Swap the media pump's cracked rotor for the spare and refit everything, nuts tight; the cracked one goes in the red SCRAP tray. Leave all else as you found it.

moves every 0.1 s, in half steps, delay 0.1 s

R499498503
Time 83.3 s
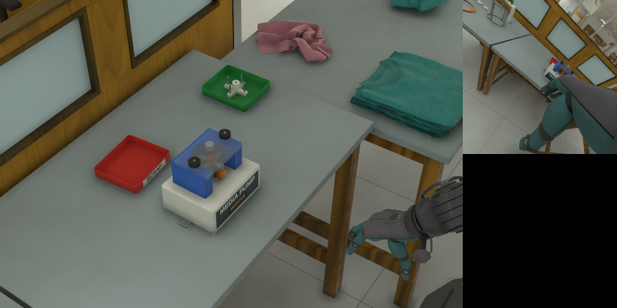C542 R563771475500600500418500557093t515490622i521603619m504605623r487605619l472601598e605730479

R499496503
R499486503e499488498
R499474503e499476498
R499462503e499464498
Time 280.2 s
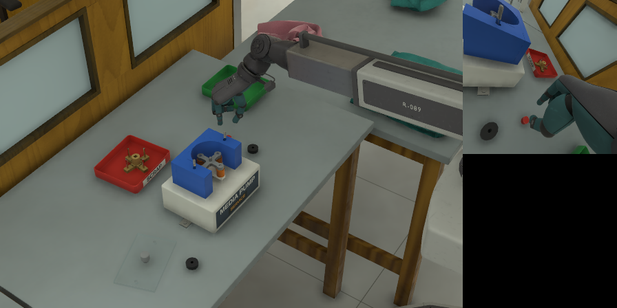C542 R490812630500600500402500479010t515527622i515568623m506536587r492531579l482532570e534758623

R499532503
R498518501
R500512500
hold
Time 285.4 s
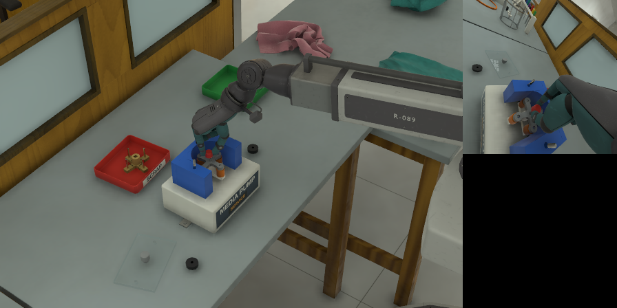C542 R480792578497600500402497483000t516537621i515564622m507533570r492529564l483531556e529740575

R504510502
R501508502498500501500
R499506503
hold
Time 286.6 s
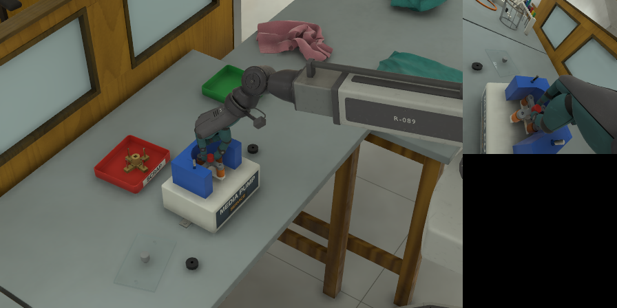C542 R480795578495600499402495483000t516535622i515565623m507533570r492529564l483531556e532744575

Ri500501500r500500499
Rt500497500i500503500m500500501r500500501l500500501
Rt500496500i499504500
Rt500499500i499500500m500500502r500500502l500500502
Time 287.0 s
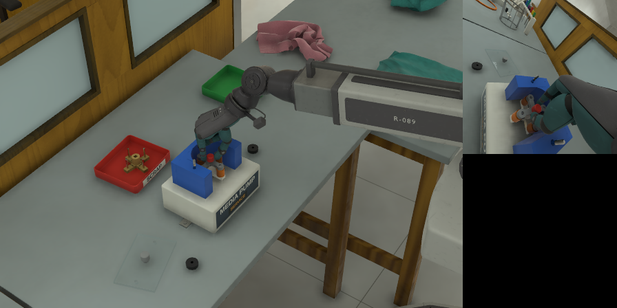C542 R480795578495600500402495483002t516533622i515567623m507533571r492529565l482531557e532744576

Rt500495500i500502500m500501503r500501507l500500506
Rt500495500m500500508l500500509
Ri500501500m499500509r500501504l500500505
Rm499502510r500502506l500501507
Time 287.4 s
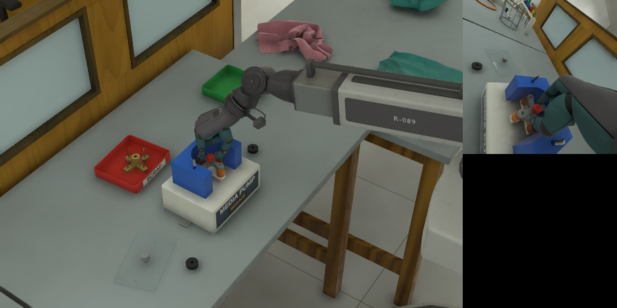C542 R480795578495600500402495483007t516529622i515569623m507533575r492529571l482531562e532744576

R498490501501500497500r500500504l500501506
R498478501501500495500m500503505r499501503
R504476502500500493500r499501502
R509482504500500493500m500501502l500501502
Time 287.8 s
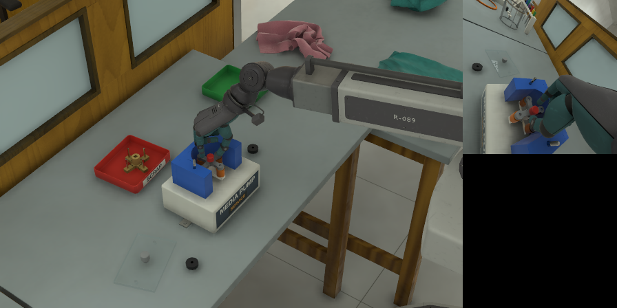C542 R480792578497600500402497483011t516527622i515569623m506536585r491531577l482532569e531741575

R516490504
R524500505
R521508504t499499500
R512516505
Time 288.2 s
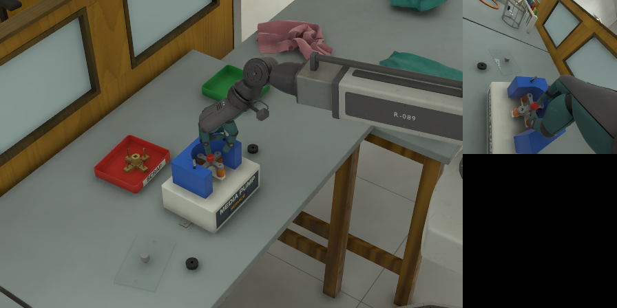C542 R485791579500600501402500483011t516527622i515569623m506536586r491532578l481532570e533739575

R505518504
R502518503
R502522503
R503524505
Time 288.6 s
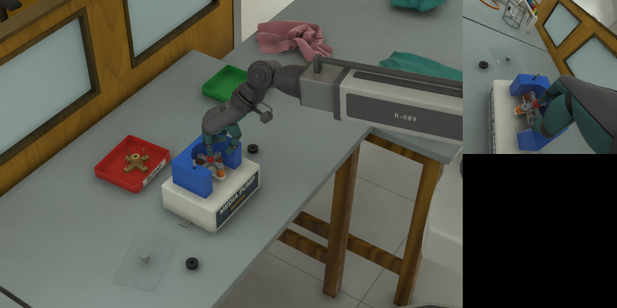C542 R486793578498600500402498483013t515526622i515571623m506536586r491532578l481532570e535741576

R503524505i500498500
Ri500497500
Ri500496500
hold
Ri500495499
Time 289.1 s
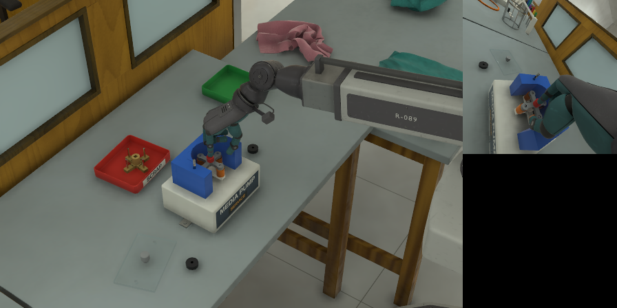C542 R486793579497600500402497482013t515526622i515571623m506536586r491532578l481532570e535741576

hold
R498516504
R496506505i500494499
R495498503
R495490503i500495500
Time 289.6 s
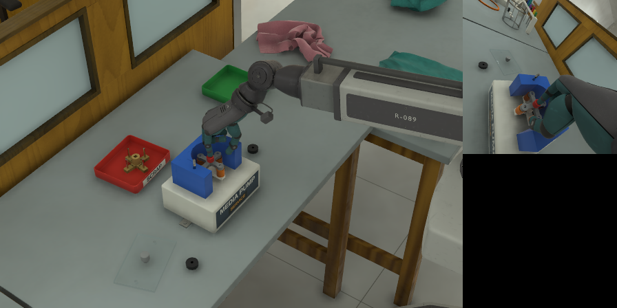C542 R485793579497600500402497482012t515526622i515570623m506536586r491532578l481532570e535741576

R488486500i500498500
R477492497i500502500
R475502496i500503500
R480508498i500503500
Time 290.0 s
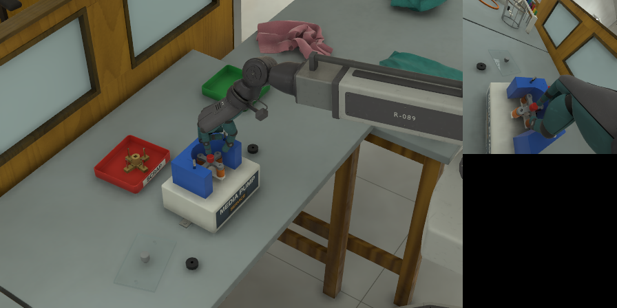C542 R483791578500600500402500483011t515526622i515566623m506536586r491532578l481532570e531739575

R488514500
R497520502i500499500
R499520503t500503501i500497500
R499514503t500504501
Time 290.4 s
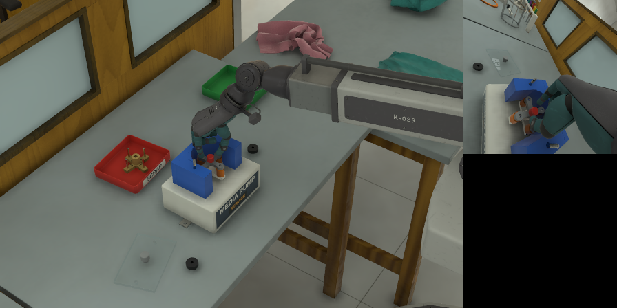C542 R480794578500600500402500483012t515526622i515569623m506536586r491532578l481532570e529741575

Rt500505500i500495499
R501502502t500506499i500495499
Rt500504499i500497500l501500500
Rt501505498i501496499m500499496r500499496l502499497
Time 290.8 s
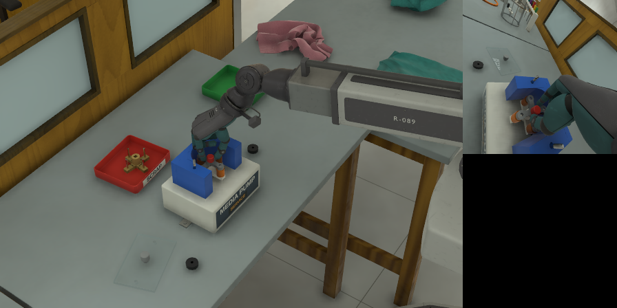C542 R480795578500600500402500483003t515531622i516563622m506536586r491532578l481532570e529743575

Rm500498496l502499496
R498496501m500498496r500499496
R498492501m500498496r500499496l502499496
R501492502i500497500m500498496r500499496
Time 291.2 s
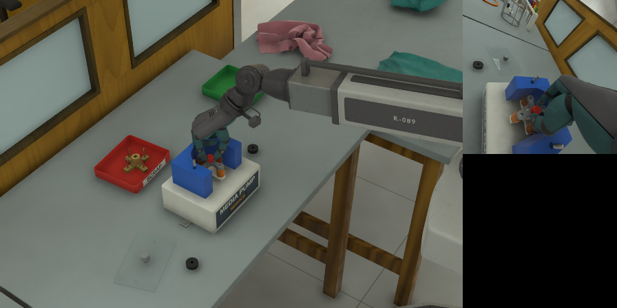C542 R480795578500600501402500483002t515532621i516562622m506534582r491531575l482531566e529743575

Ri500498500m500499496r500499496l501500497
Rm500499496r500499496
Rt500505499i501495499r500499496l501501498
Rt500503499i500496499m500500499r500500498l501500499
Rt500501500i500499500m500500501r500500501l500500501
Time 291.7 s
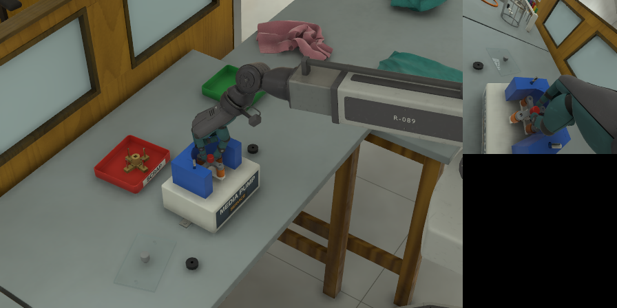C542 R480794578500600500402500483000t515533621i516562622m506533577r492529570l483531562e529742575

Rt500499500i500501500m500500502
Rt500499500i500501500
Rt500499500i500501500
Rt500498500i500502500
Rt500496500i499504501
Rt500495500i499506500m500501503r500501502l500500502
Rm500502505r500501503
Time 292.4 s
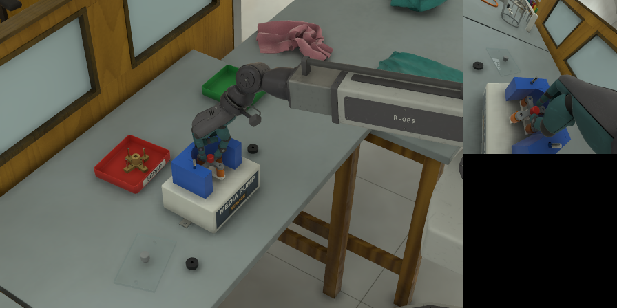C542 R480794578500600500402500483005t515529621i515566623m506533579r492529572l482531563e529742575

Rm500503505r500501503l500501502
Rt500498501m500501503r500501503l500501502
Rm500501503r500501503l500501506
R499498503m500501503r500501503
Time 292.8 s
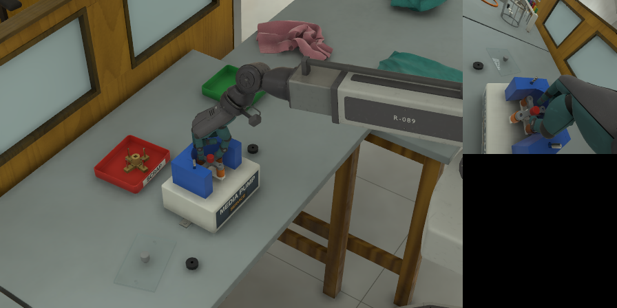C542 R480794578500600500402500483012t515525622i515570623m506535584r492531575l482531565e529742575

R499488503l500501504
R501480502
R500478500
R498480501
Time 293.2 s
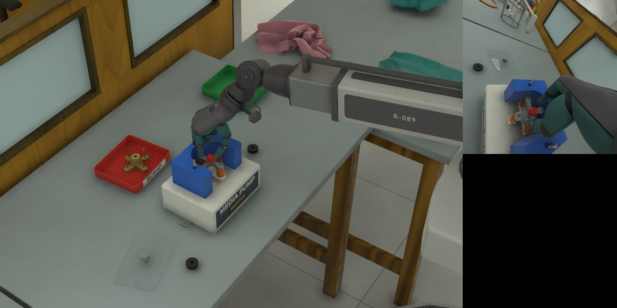C542 R480791578500600500402500483013t515525622i515570623m506536586r492532578l482532570e529740575

R499490503
hold
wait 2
Rt500499500i500503500m500501501
Rt500491501i502512500m499507510
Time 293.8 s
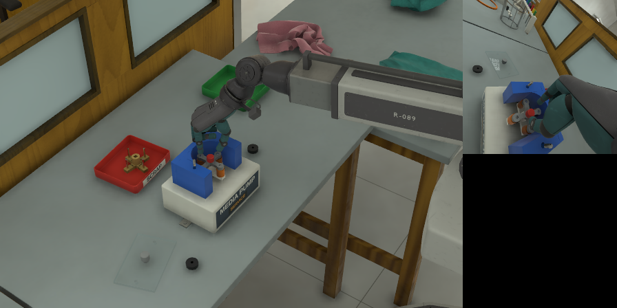C542 R480789578500600501402500483013t515525622i515570623m506536587r492532578l482532570e529738575

Rt500479502i505523499m498524529
Rt500471500i505528496m499552534
Rt500474498i506522495m501553525
Rt500484498i505512497m502544509
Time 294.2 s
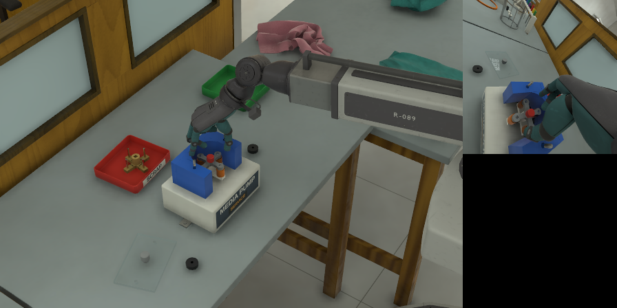C542 R480789578500600500402500483054t515506624i519591622m504559615r492532578l482532570e529738575

Rm501524500
hold
Rm500504499
R501492502
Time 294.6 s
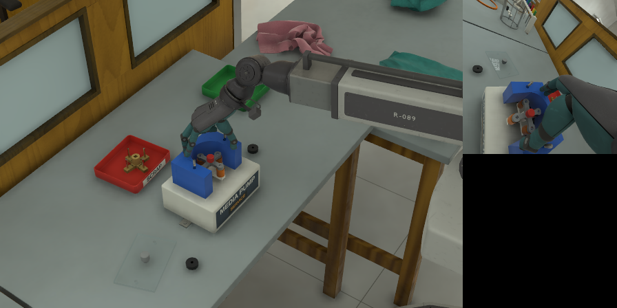C542 R480789578500600500402500483093t515490622i524603619m506604623r492532578l482532570e529738575

R498482501m500499500
R494478494t500504500i500497501m500496500
R485476483500496500500t500507500i500494502m500492500
R475482468500494500500t500510500i500491503m500490500
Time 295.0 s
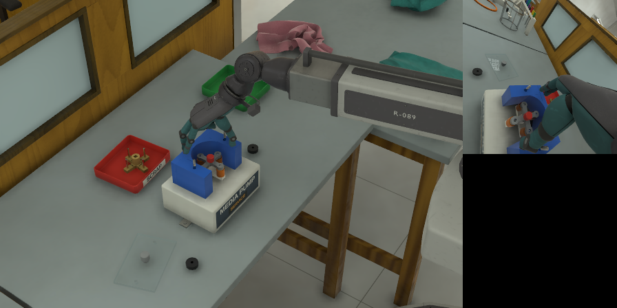C542 R479785576500600501402500482093t515492622i524602620m506602623r492532578l482532570e528735574

R463492452500490500500t500510499i500490502m500489500
R452500433498486501500t500510500i500489502m500489500
R442504420498486501500t500511500i500490501m500489500
R436514414500484500500t500510500i500490501m500489500
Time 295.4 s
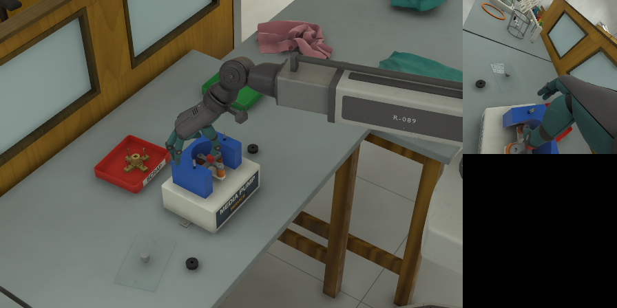C542 R470784564500600500404500474070t515504622i524589623m506589623r492532578l482532570e521733567

R436526414500482500500t500508500i500490500m500489500
R439538415498484501500t500506500i500489500m500489500
R441550419498486501500t500506500i500490500m500493500
R443556422498484501500t500506500i500496500m500495500
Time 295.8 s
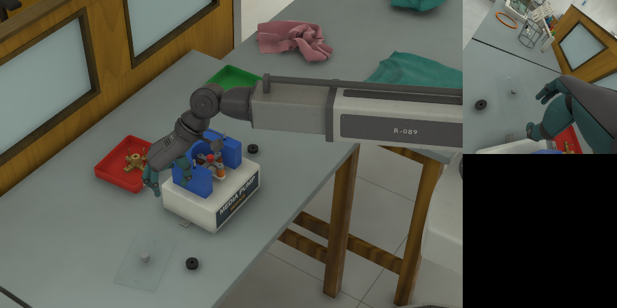C542 R457789546500600501407500463049t515514622i524578623m506577623r492532578l482532570e506738554

R445560426498484501500t500507500i500496500m500497500
R454564437498488501500t500499500m500499500
R465568451498492501500t500501499i500495499m500497499r500499498l500500499
R476564470498494501500t500501500i500499500m500499500r500500499l500500501
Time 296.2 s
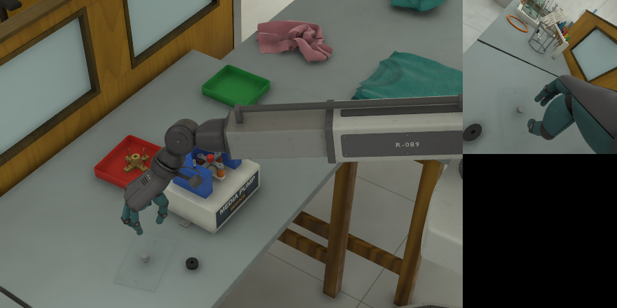C542 R444804528500600501412501453037t515519622i524571623m506572623r492532578l482532570e493749543

R486556485t500505500
R497542495t500501500
R500526500t500506499i500498500m500497500r500499498l501500499
R501516502t500502500i500501500m501500500r499500500l500501500
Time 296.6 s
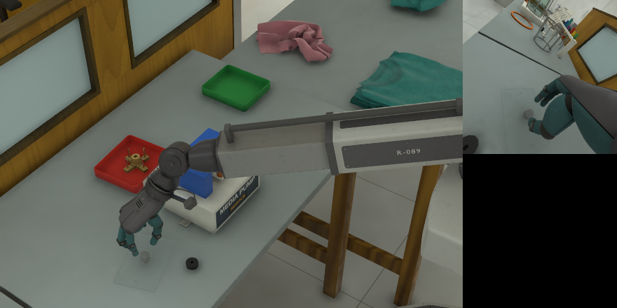C542 R442816525500600500413500451034t515522622i524570623m506571623r492532578l482532570e488760539

R499510503t500502500i500501500l500500501
Rr500500501
hold
hold
R501510502r500500499
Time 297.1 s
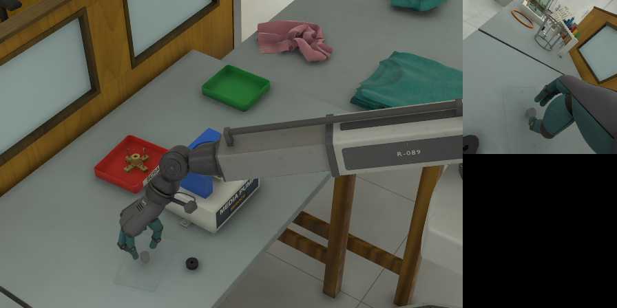C542 R442818525500600500413500451031t515524622i524571623m507571623r491531579l481532571e488762539

R499520503
R499522503
R501520502t500501500i500498500m499498500
R501516502t500505500i500494500m499495500
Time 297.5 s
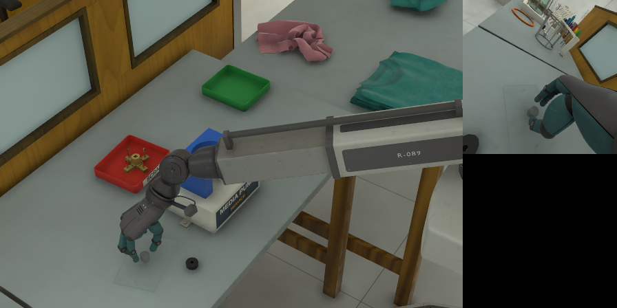C542 R442821525500600500413500451031t515524622i524571623m507571623r491532578l482532571e488765539

R501508502
R499502503t500504500i500494500m500495500
Rt500504500i500495499m500495500
Rt500504500
